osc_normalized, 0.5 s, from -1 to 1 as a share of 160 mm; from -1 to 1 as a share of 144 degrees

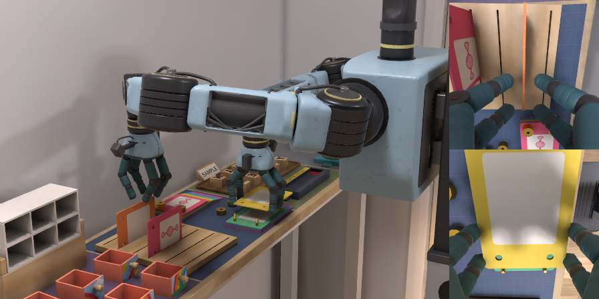R 380 -70 867, -1 0 -100, -100 0 1, 84, tips 19 -50 131, 19 50 131, -19 50 131, -19 -50 131. L 532 146 932, 0 0 -100, 100 -5 0, 20, tips 19 18 132, 19 -18 131, -19 -18 131, -19 18 131. Base. Camera -336 1298 1455, 48 -83 -29, -87 -50 -1

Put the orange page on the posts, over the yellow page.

[0.007, 0.163, -0.042, 0.000, 0.000, 0.000, -0.24, 0.000, 0.000, 0.000, 0.000, 0.000, 0.000, 0.000, 0.000, 0.000, 0.000, 0.000, 0.000, -0.003, 0.001, -0.118, 0.000, 0.000, 0.000, 0.90, 0.000, -0.050, -0.002, 0.000, 0.049, 0.006, 0.000, 0.052, 0.005, 0.000, -0.056, 0.006, 0.000, 0.000, 0.000]
